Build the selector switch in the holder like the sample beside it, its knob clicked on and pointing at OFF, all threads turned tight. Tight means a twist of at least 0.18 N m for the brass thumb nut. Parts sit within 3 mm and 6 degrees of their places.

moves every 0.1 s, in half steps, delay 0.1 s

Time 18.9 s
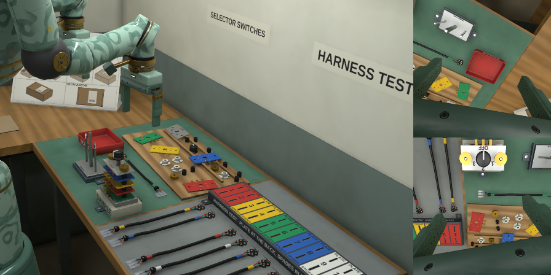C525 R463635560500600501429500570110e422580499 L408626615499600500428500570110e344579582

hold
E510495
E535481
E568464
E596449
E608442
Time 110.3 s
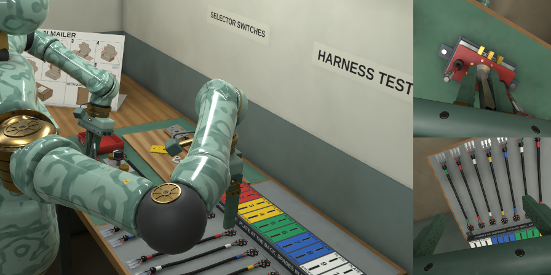C525 R509641463501600501452500588110e491601394 L423684595483597482426500568017e369603626

hold
L499500498500500500510
L499500498500500500508
hold
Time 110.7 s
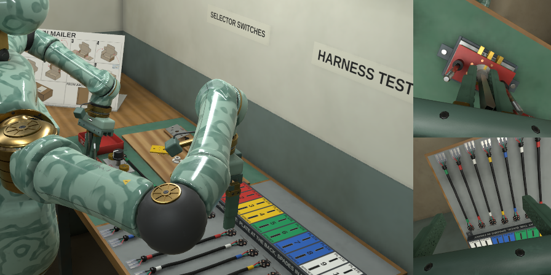C525 R509641463501600501452500588110e491601394 L423684595483597481426500568026e369603626

hold
L500494500
L500472500
L498446501
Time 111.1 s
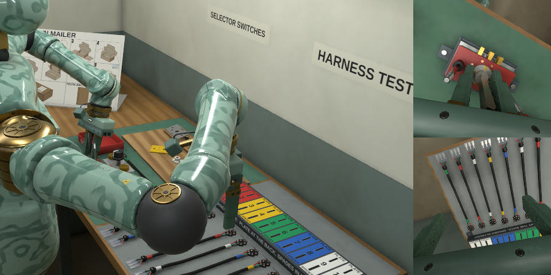C525 R509641463501600501452500588110e491601394 L423683595483597481426500568025e368602626

L498420501e482468497
L502408503500498500500e486464497
L525420520500492500500e501464494
L552444541502484499500
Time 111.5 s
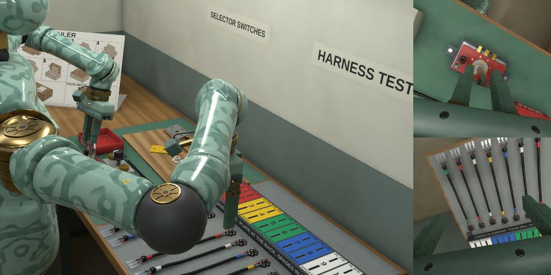C525 R509641463501600501452500588110e491601394 L423666595484597481426500567025e365595625

L571476557504478500500
L582502562505472497500
L583520563507468496500
L584528565507468496500
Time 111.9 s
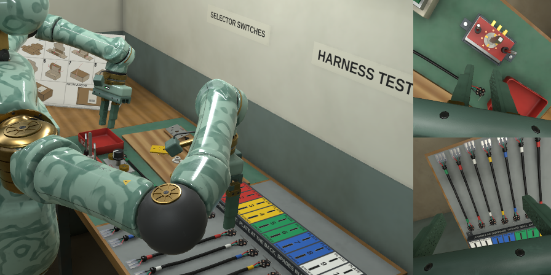C525 R509641463501600501452500588110e491601394 L438662607488597481415500553025e376593625

L581536564508468497500
L580544563508468497500
L579548561510468496500
L576550561510468496500
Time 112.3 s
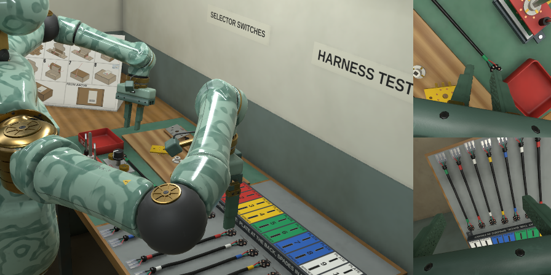C525 R509641463501600501452500588110e491601394 L455670620493598483405499532025e392596623

L576550561510468496500
L574550560508470497500
L563542550508478497500
L547534537506486498500
